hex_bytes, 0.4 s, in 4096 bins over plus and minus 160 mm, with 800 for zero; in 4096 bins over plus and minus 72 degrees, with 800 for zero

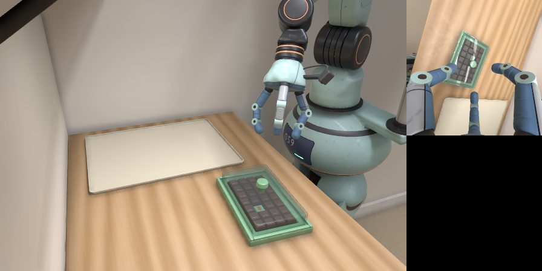R 168 304 590, -14 87 -47, -95 -24 -17, 74, tips 0 -45 147, 39 22 147, -39 23 147. Base. Camera 484, 1 48 88, 100 -2 0

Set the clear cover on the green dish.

7FD7FC7FC8008008007B2800800800800800800800800800804800800
